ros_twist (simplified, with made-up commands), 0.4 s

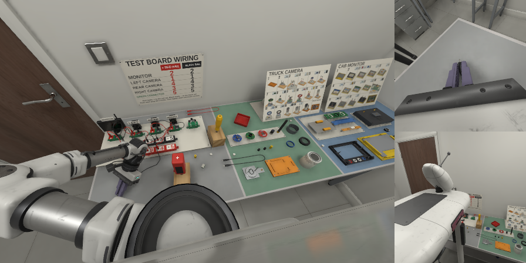R 462 294 15, -59 52 -62, 66 75 0, 8. Base. Head -11 52. Camera 243 -15 658, 60 -12 -79, -20 -98 0

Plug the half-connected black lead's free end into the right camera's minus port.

twist: {linear: {x: 0.002, y: -0.001, z: 0.139}, angular: {x: -0.11, y: -0.12, z: 0.06}}
gripper: {position: 0.000}
cmd_vel: {linear: {x: 0.000, y: 0.000}, angular: {z: 0.000}}
head: {pan: 0.00, tilt: 0.00}
